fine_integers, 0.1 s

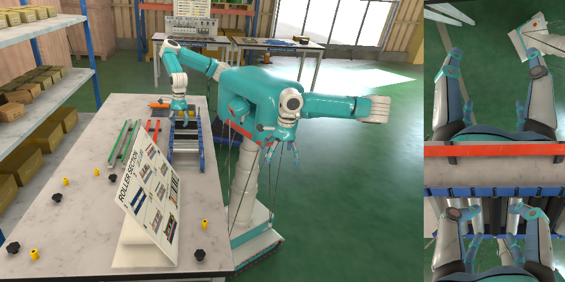R 402 -123 993, 1 1 -100, -97 -26 -1, 65, tips 0 -39 123, 39 0 123, 0 39 123, -39 0 123. L 275 420 1066, 0 0 -100, 21 -98 0, 126, tips 0 73 123, 73 0 123, 0 -73 123, -73 0 123. Base. Camera 976 961 1586, -51 -70 -49, -83 56 6
40207,-12299,99275,-24859,19050,11,6497,0,-3904,12272,3942,0,12262,0,3934,12294,-3897,0,12290,27513,42032,106603,31201,3254,-10,12610,0,7273,12311,7279,0,12309,0,-7278,12309,-7280,0,12308,0,0,0

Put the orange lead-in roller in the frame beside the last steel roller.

39031,-17525,99247,-24896,19081,33,6511,0,-3928,12275,3980,0,12267,0,3936,12298,-3934,0,12294,27504,42017,106622,31210,3255,2,12610,0,7273,12311,7279,0,12309,0,-7278,12309,-7280,0,12308,-1,0,1
